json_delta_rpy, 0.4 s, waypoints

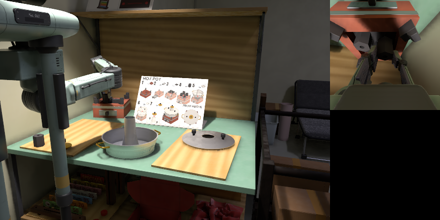R 973 133 904, 50 9 -86, -16 99 0, 39. Base. Camera -589 -667 1242, 94 24 -25, 25 -97 1

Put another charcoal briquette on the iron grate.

{"arm": {"position": {"x": -0.1, "y": 0.5, "z": -29.1}, "grip": 0.24}}
